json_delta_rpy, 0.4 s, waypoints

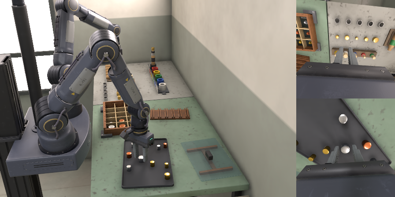R 389 -172 28, 0 0 -100, -71 71 0, 37. L 323 517 185, 0 0 -100, 0 100 0, 14. Base. Camera 291 -1314 840, 11 90 -43, 99 -13 -3

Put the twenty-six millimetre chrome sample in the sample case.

{"right": {"position": {"x": 0.3, "y": -0.2, "z": -0.3}, "rotation": {"roll": 0.1, "pitch": -0.1, "yaw": 0.0}, "grip": 0.00}, "left": {"position": {"x": 0.0, "y": -0.1, "z": 0.1}, "rotation": {"roll": 0.1, "pitch": 0.0, "yaw": 0.0}}, "base": {"forward": -0.1, "left": 0.1, "turn_left": 0.0}}
